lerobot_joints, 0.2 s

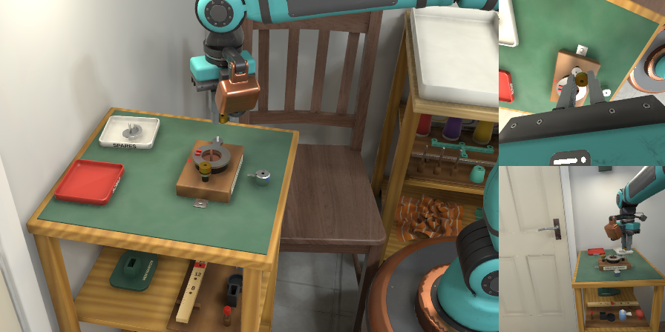R joints 5 0 101 0 78 -117, 658 -49 943, 0 0 -100, -93 -38 0, 20. Camera 592 865 1523, 1 -79 -61, -100 -4 3
{"j1.pos": 4.6, "j2.pos": 0.4, "j3.pos": 101.1, "j4.pos": -0.1, "j5.pos": 78.3, "j6.pos": -116.9, "grip.pos": 18}

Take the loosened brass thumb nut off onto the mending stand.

{"j1.pos": 5.9, "j2.pos": -0.3, "j3.pos": 101.9, "j4.pos": -0.1, "j5.pos": 78.3, "j6.pos": -91.1, "grip.pos": 0}
